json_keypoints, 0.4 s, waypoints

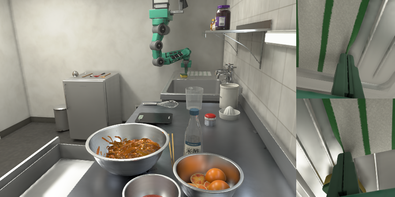R 263 -6 904, 0 -1 -100, 100 -2 0, 0. L 268 224 903, -1 0 -100, -100 2 1, 0. Base. Camera 332 -2599 1360, -19 94 -27, 98 19 -3
{"right": {"points": [263.4, -5.1, 1023.6, 252.9, -5.9, 903.7, 272.9, -6.2, 903.6]}, "left": {"points": [268.4, 223.8, 1023.4, 257.7, 224.0, 903.5, 277.7, 223.5, 903.4]}, "base": [0.0, 0.0, 0.000]}

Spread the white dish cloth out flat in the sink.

{"right": {"points": [271.6, -5.6, 1007.6, 261.1, -6.3, 887.7, 281.1, -6.7, 887.6]}, "left": {"points": [276.8, 223.2, 1009.4, 265.6, 223.6, 889.5, 286.3, 223.1, 889.4]}, "base": [-0.1, -0.1, 0.000]}
